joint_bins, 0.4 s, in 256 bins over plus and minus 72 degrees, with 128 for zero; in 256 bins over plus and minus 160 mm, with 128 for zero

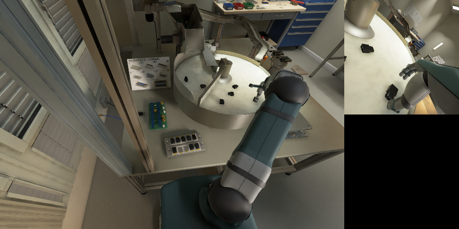R joints 39 51 74 13 -3, 634 -454 278, 6 -9 -99, 80 -60 10, 70, tips 15 4 124, 24 89 125, 7 89 125. Torso joints 724. Base. Camera 15 167 919, 62 -5 -79, -8 -100 0

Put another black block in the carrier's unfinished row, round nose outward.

128 127 129 128 128 186 128 128 128 128 128 128 128 128 128 128 128 128 128
